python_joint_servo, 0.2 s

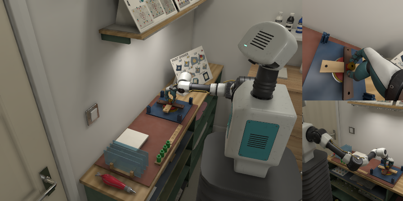R joints -2 59 83 39 -52 34, 419 -626 89, -1 0 -100, 85 -53 -1, 30, tips 15 25 124, 24 69 125, 6 69 125, -10 41 64, -21 39 58. Torso joints 443. Base. Camera 139 734 970, 25 -81 -54, -96 -29 -1
arm.servo_j([-0.043, 1.029, 1.455, 0.686, -0.913, 0.592])
arm.gripper.move(0.030)
arm.move_thumb(0.015, 0.025, 0.124)
arm.move_index(0.024, 0.069, 0.125)
arm.move_middle(0.006, 0.069, 0.125)
arm.move_ring(-0.010, 0.041, 0.064)
arm.move_little(-0.021, 0.039, 0.058)
torso.move(0.443)
base.move(0.000, 0.000, 0.000)

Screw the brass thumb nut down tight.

arm.servo_j([-0.052, 1.103, 1.399, 1.023, -0.800, 0.155])
arm.gripper.move(0.029)
arm.move_ring(-0.010, 0.041, 0.065)
